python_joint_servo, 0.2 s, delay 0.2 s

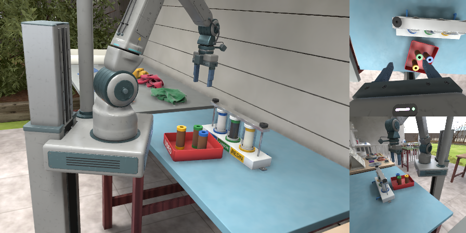R joints -36 18 14 108 -5 56 17, 364 339 275, -1 -1 -100, 58 -81 0, 80. Torso joints 545. Base. Camera 240 -913 557, 1 94 -34, 100 1 7
arm.servo_j([-0.637, 0.308, 0.241, 1.880, -0.086, 0.972, 0.293])
arm.gripper.move(0.080)
torso.move(0.545)
base.move(0.000, 0.000, 0.000)

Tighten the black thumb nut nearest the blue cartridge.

finish()
